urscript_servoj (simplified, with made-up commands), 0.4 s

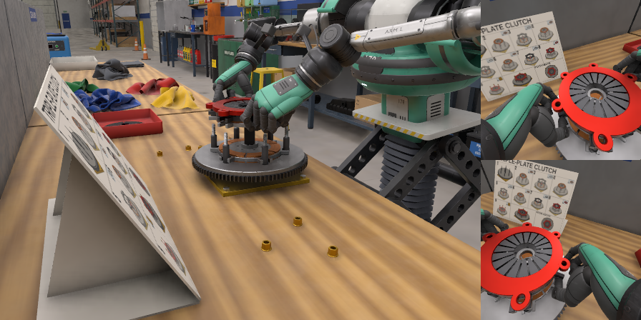R joints 86 65 -83 134 53 -58 86, 448 -82 125, -2 44 -90, 100 0 -2, 12, tips 17 27 108, 18 63 110, 7 45 62, -10 43 56, -22 42 51. L joints 113 64 -112 133 55 -47 94, 449 78 124, -3 -45 -89, -100 1 2, 11, tips 16 -29 107, 17 -65 109, 6 -45 63, -10 -43 56, -22 -42 51. Torso joints 229. Base. Camera 796 820 342, -35 -88 -32, -93 37 -1
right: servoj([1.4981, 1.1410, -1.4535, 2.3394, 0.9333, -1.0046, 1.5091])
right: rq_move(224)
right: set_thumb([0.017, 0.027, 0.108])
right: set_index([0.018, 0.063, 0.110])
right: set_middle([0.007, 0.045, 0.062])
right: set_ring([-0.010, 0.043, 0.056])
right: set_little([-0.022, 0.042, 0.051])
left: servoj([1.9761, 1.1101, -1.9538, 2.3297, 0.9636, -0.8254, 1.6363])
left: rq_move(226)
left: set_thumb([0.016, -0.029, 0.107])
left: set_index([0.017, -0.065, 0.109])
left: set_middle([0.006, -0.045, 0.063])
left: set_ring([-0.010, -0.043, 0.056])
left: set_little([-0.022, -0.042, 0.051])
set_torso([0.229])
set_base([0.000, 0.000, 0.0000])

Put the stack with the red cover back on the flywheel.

right: servoj([1.4800, 1.1441, -1.4603, 2.3420, 0.9051, -0.9944, 1.5169])
right: rq_move(255)
right: set_thumb([0.020, 0.051, 0.094])
right: set_index([0.024, 0.035, 0.089])
right: set_ring([-0.010, 0.043, 0.055])
right: set_little([-0.021, 0.042, 0.051])
left: servoj([1.9546, 1.1119, -1.9587, 2.3317, 0.9304, -0.8196, 1.6496])
left: rq_move(255)
left: set_thumb([0.020, -0.052, 0.091])
left: set_index([0.023, -0.040, 0.093])
left: set_middle([0.007, -0.044, 0.062])
left: set_ring([-0.011, -0.042, 0.056])
set_base([0.000, 0.000, -0.0001])
